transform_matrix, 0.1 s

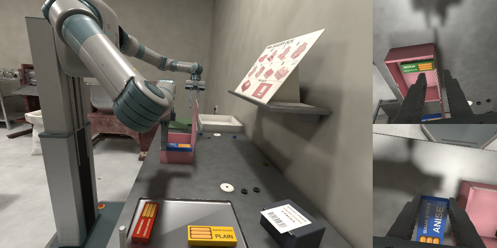R 380 -145 133, 0 0 -100, 4 100 0, 47. L 544 238 248, -4 -42 -91, 100 -6 -2, 30. Base. Camera 418 -889 461, 7 96 -28, 100 -6 6
right matrix: -0.999 0.044 -0.002 0.380 0.044 0.999 -0.003 -0.145 0.002 -0.003 -1.000 0.133; gripper: 0.047
left matrix: 0.047 0.998 -0.043 0.544 0.906 -0.061 -0.419 0.238 -0.421 -0.020 -0.907 0.248; gripper: 0.030
base: 0.000 0.000 0.000

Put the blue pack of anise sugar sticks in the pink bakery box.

right matrix: -0.999 0.047 -0.002 0.380 0.047 0.999 0.002 -0.079 0.002 0.002 -1.000 0.131; gripper: 0.042
left matrix: 0.047 0.998 -0.043 0.544 0.906 -0.061 -0.419 0.238 -0.421 -0.019 -0.907 0.248
